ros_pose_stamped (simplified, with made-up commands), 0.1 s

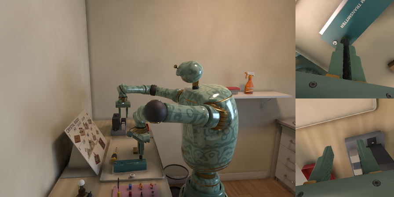R 529 -345 184, 0 0 -100, 100 -1 0, 40. L 420 74 98, 1 1 -100, 48 -88 0, 7. Base. Camera 472 1038 605, -9 -98 -20, -100 9 0
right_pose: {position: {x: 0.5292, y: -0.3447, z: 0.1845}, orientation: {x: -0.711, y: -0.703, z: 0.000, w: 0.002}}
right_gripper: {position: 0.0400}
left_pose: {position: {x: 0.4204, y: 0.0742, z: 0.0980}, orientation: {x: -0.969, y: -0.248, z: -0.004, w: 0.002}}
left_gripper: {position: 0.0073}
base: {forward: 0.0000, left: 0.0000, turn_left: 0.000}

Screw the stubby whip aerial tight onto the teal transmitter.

right_pose: {position: {x: 0.5295, y: -0.3446, z: 0.1844}, orientation: {x: -0.712, y: -0.703, z: 0.000, w: 0.002}}
left_pose: {position: {x: 0.4209, y: 0.0741, z: 0.0965}, orientation: {x: -1.000, y: -0.015, z: -0.004, w: 0.001}}
left_gripper: {position: 0.0043}
base: {forward: 0.0001, left: -0.0001, turn_left: 0.000}
